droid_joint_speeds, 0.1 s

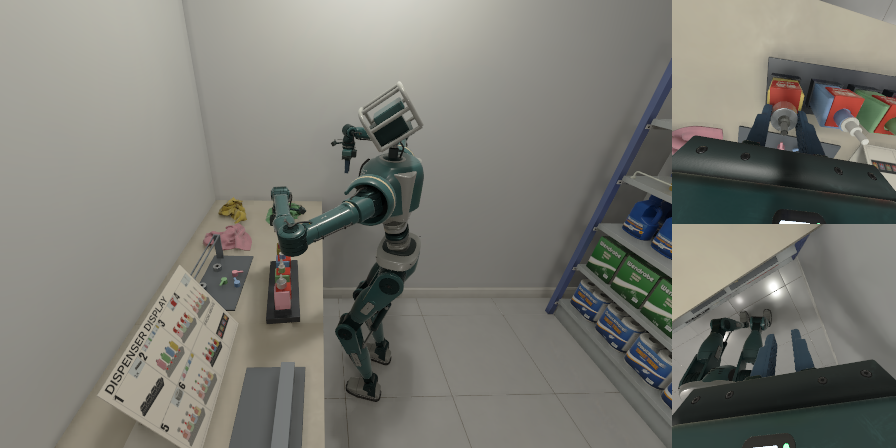R joints 126 80 -109 126 -76 100 35, 332 -333 282, 1 0 -100, 18 -98 0, 22. L joints 73 63 -76 120 -97 93 -100, 389 260 161, 0 1 -100, -42 91 0, 33. Torso joints 441. Base. Camera -207 1205 883, 31 -81 -50, -93 -38 4

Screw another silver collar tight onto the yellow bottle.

[0.00, -0.01, 0.00, 0.00, 0.00, 0.00, 0.01, 0.80, 0.00, 0.01, -0.01, 0.02, -0.02, 0.00, -1.59, 0.75, 0.000, 0.000, 0.000, 0.00]
